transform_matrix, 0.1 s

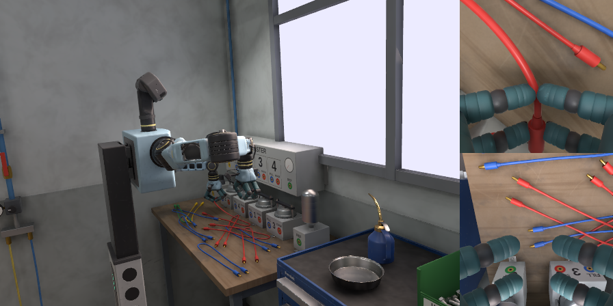R 358 -257 241, -1 0 -100, 0 100 0, 23, tips 19 -20 109, 19 20 109, -19 20 109, -19 -20 109. L 448 307 62, -1 -1 -100, -76 65 0, 0, tips 19 8 108, 19 -8 107, -19 -11 106, -19 12 106. Base. Camera -264 -1465 674, 42 89 -17, 90 -43 -7
right matrix: -1.000 -0.001 -0.008 0.358 -0.001 1.000 0.002 -0.257 0.008 0.002 -1.000 0.241; gripper: 0.023; thumb: 0.019 -0.020 0.109; index: 0.019 0.020 0.109; middle: -0.019 0.020 0.109; ring: -0.019 -0.020 0.109
left matrix: -0.650 -0.759 -0.007 0.448 -0.759 0.651 -0.007 0.307 0.010 0.001 -1.000 0.062; gripper: 0.000; thumb: 0.019 0.008 0.108; index: 0.019 -0.008 0.107; middle: -0.019 -0.011 0.106; ring: -0.019 0.012 0.106
base: 0.000 0.000 0.000

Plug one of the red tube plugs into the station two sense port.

right gripper: 0.024; thumb: 0.019 -0.020 0.110
left matrix: -0.918 -0.397 -0.011 0.453 -0.397 0.918 -0.003 0.325 0.011 0.001 -1.000 0.058; gripper: 0.001; thumb: 0.019 -0.009 0.091; index: 0.019 0.015 0.082; middle: -0.019 0.011 0.083; ring: -0.019 -0.011 0.083
